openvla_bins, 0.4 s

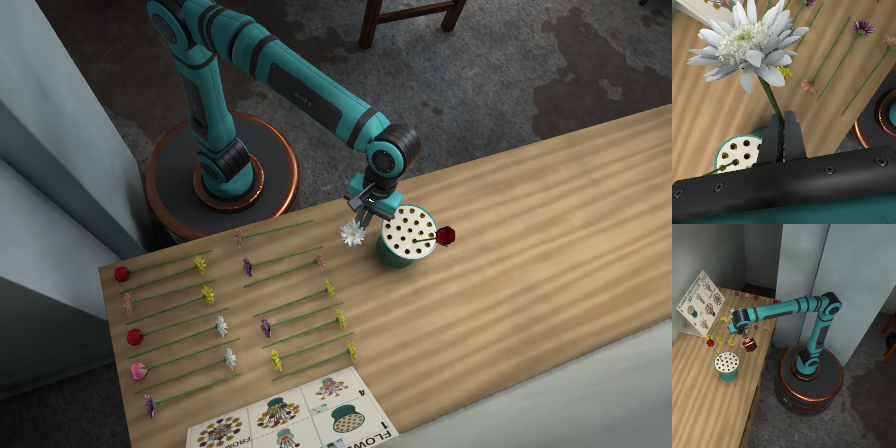R 56 3 983, -24 63 74, -88 -46 11, 4. Base. Camera 1968, 11 -37 -92

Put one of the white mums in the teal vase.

213 105 112 80 70 106 14 128 128 128
